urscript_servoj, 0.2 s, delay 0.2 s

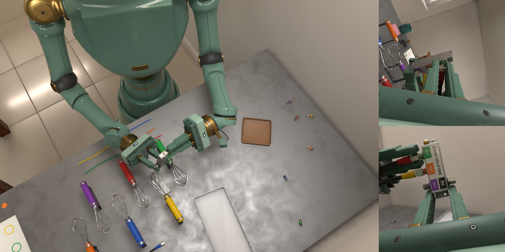R joints 18 10 -37 87 -5 19 2, 530 14 230, 72 63 30, 60 -78 17, 25. L joints 18 4 -3 101 106 -71 15, 513 59 293, 44 -90 8, -48 -16 86, 12. Torso joints 403. Base. Camera 896 43 1337, -40 7 -92, 19 98 0
servoj([0.3101, 0.1782, -0.6538, 1.5185, -0.0923, 0.3327, 0.0375]) # right
rq_move(197) # right
servoj([0.3064, 0.0719, -0.0542, 1.7630, 1.8493, -1.2456, 0.2585]) # left
rq_move(228) # left
set_torso([0.403])
set_base([0.000, 0.000, 0.0000])

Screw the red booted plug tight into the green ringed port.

servoj([0.3099, 0.1763, -0.6532, 1.5143, -0.0931, 0.3368, 0.0356]) # right
rq_move(255) # right
servoj([0.2670, 0.0225, -0.0428, 1.8915, 1.6092, -1.2437, -0.1899]) # left
rq_move(237) # left
